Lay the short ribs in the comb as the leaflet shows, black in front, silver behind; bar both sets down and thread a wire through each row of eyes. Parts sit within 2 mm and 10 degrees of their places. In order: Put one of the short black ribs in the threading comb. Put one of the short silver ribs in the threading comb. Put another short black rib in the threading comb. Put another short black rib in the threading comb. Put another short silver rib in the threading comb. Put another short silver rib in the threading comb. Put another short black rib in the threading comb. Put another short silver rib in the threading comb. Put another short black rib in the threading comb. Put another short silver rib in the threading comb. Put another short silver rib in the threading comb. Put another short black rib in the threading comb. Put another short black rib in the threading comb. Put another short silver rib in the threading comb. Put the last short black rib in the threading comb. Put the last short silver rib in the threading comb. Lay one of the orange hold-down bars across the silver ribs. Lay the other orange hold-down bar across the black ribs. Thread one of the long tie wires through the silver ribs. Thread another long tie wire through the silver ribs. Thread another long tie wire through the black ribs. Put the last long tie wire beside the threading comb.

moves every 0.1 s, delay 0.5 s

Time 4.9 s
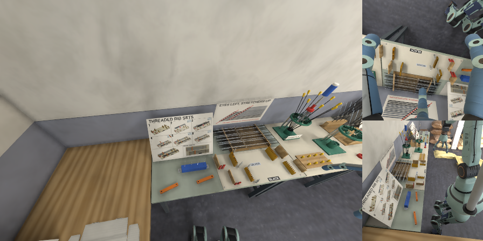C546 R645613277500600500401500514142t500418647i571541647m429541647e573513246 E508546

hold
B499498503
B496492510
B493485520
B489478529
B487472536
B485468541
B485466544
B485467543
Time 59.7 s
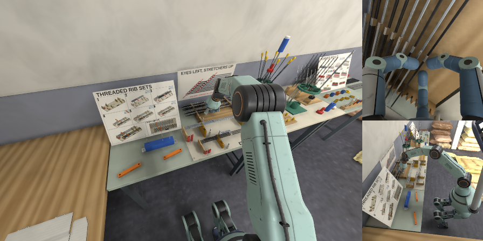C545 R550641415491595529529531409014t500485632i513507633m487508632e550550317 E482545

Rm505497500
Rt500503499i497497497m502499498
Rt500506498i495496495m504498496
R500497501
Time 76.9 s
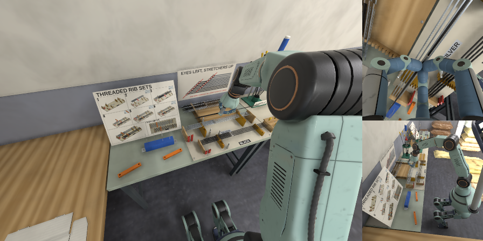C545 R562617381493597522530523407002t500490632i506505633m493505633e551524291 E482545

R507525481
R503513491
hold
hold
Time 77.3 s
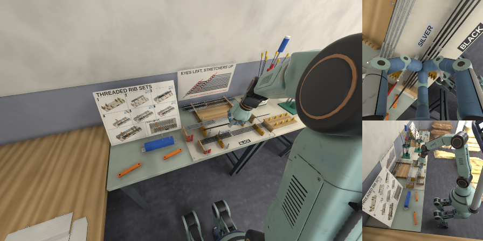C545 R569620361493597522530523407002t500490632i506505633m493505633e550516277 E482545

hold
hold
R499501502498501503500
R499502503497501507500
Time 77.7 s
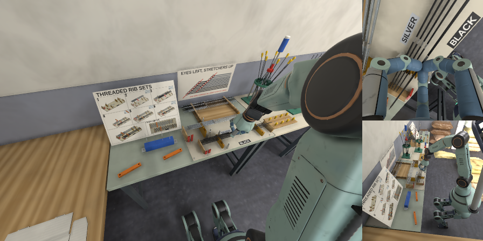C545 R572628354493598521530522407002t500490632i506505633m493505633e551516276 E482545

R500503504497501509500
R500503503498501509500
R500511500499501506500
R501518498
R502520498499500501500
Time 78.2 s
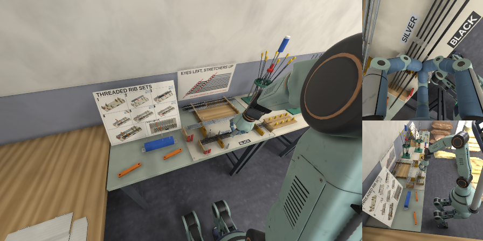C545 R572628354491598520529521407002t500490632i506505633m493505633e551516277 E482545

R501517498499500502500
R501514498499500503500
R500510499500501503500
R500506500
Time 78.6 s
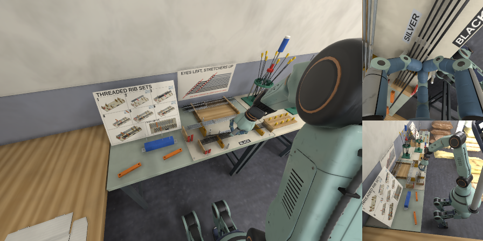C545 R571630355480597517525522406002t500490632i506505633m493505633e554518282 E482545

R500502500500500501500
hold
hold
Ri497497497
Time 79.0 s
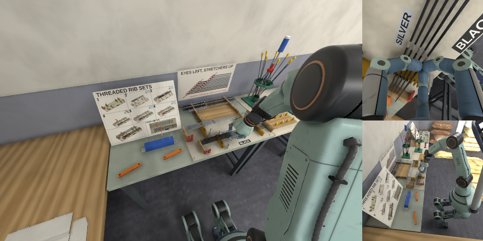C545 R571638354478596516525521405002t500490631i506505632m493505633e556521286 E482545

Rt500500499i500498498m501498497
Rt500495501i505501500m496501499
Rt500492501i509504500m493503499
Rt500492502i510504501m492504500
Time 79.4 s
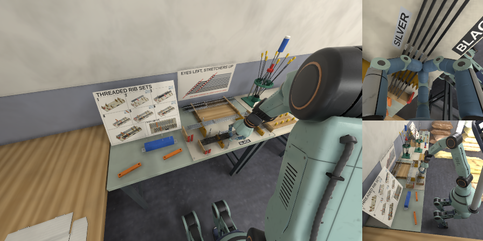C545 R572639354476596516524522405002t500490631i506505632m493506633e557521287 E482545

Ri509504502m492503500
Ri504502501m497501500
Ri501501500
R500499499i499500500
R501490495t500501500
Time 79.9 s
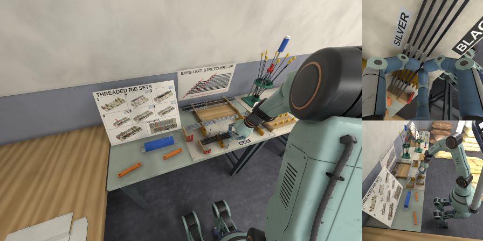C545 R571639354476596516524522405011t500485632i510506631m489507632e557521287 E482545

R502479493
R499471504
R494470520500500499500
R488483535501499498500
R483497544502499497500
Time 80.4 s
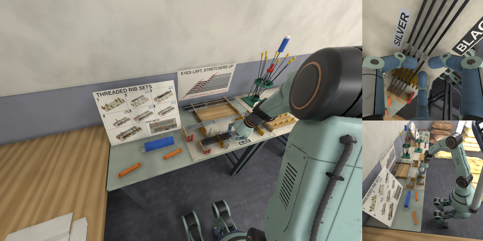C545 R571639354476596516524522405020t500482633i516509632m484509632e557521287 E482545

R482505549503500497500
R482506549503500497500
R482506549503500497500
R482507549504500497500
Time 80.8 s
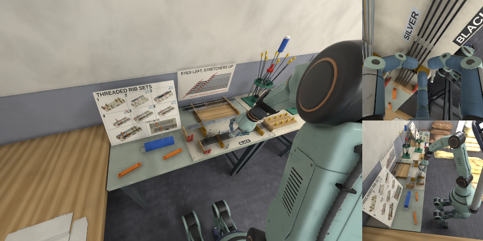C545 R571628357477596516524522405019t500483633i515509632m485509632e555519282 E482545

R482507549504500497500
R482506548504500497500
R482506549504500497500
R483507548504500497500
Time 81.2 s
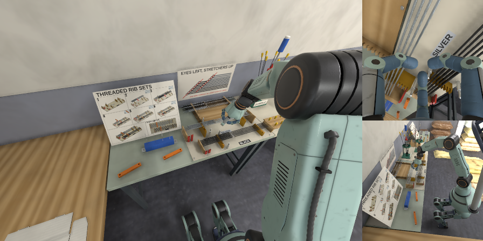C545 R564628377481596519526523406019t500483633i515509632m485509632e554525293 E482545

R482507548504499497500
R483508546504499497500
R487515535
R493522520503500499500
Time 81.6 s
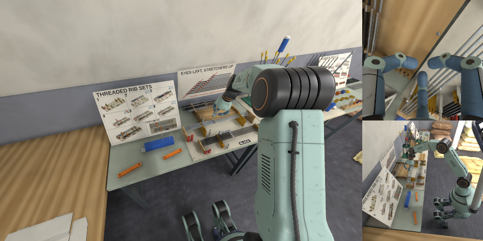C545 R556631398486596522527526407019t500483633i515509632m485509632e553536305 E482545

R497521509
R500515503
R501508500
hold
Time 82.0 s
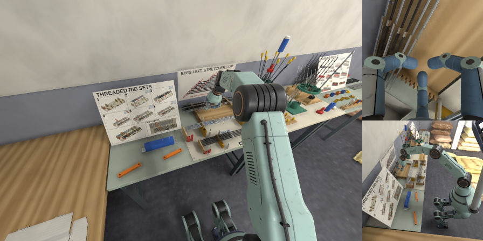C545 R549633418490596526529528409019t500483633i515509632m485509632e550552318 E482545

R500502500t500499501
hold
hold
hold
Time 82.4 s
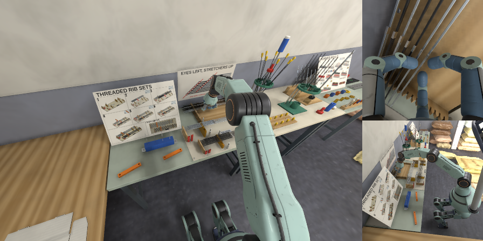C545 R547641424491595528530530409019t500483632i515509632m485509632e550560322 E482545

Rt500503501i496498500m504498500
hold
Rt500503501i496497500
Rt500503501i496497500m504498500
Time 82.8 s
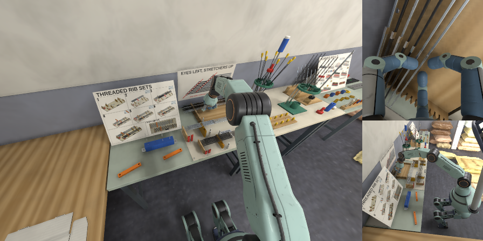C545 R547641424491595529530530409019t500483632i515509632m485509632e550560322 E482545

Rt500503501i496497500m504498500
Rt500503501i496498500
Rt500498501i496497500m504498500
Ri496497500m504497501
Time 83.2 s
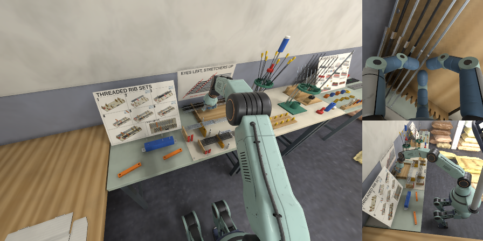C545 R547641424491595529530531410013t500485632i512507632m487507632e550560322 E482545

Ri495496499m504497500
Rt500500501i499499499m500499500
Rt500502500i497497497m503498497
Rt500503498i495497495m504497495
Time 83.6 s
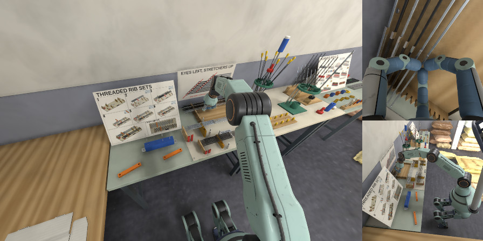C545 R547641424491595529530530410005t500489632i509506633m491506632e550560322 E482545

R500498501t500503499m504497496
R500493501i495496496m504497496
R500486501
R500479500
